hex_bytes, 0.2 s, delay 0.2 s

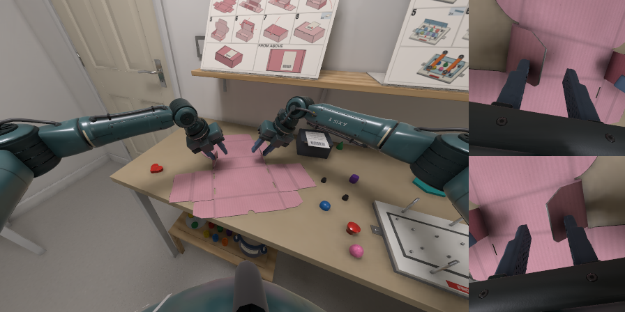R 97 348 478, -43 88 21, 90 41 12, 40. L -58 346 458, 37 88 31, 90 -42 12, 40. Base. Camera 412, 0 62 79, 100 0 0

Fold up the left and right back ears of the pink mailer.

7C97FF8E0800800800A2B7C27F98E7800800800A23800800800
